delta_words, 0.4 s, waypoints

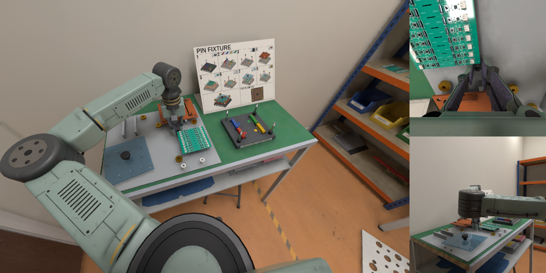R -119 476 467, 1 100 0, -98 1 -19, 15. Base. Camera 503, 0 74 67, 100 0 0

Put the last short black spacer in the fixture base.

R right 11 up 77 away 3 ccw 2 close 15
